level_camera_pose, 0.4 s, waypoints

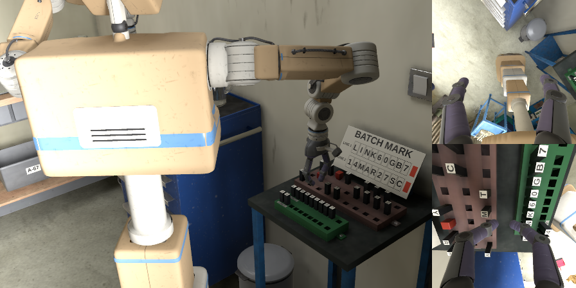R 260 772 1284, -1 100 0, -82 0 -57, 19, tips 0 -18 146, 0 18 146. L -307 470 1490, 0 100 0, 100 0 -9, 126, tips 0 75 146, 0 -74 147. Base. Camera 859, -3 44 90, 100 8 0
R565693571499600500418500443019t500500500i500500500 L423618622500600500600500491126t500500500i500500500 B500500500

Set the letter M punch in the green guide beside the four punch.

R574699575500600500418500443020 L423618623500600500600500491126
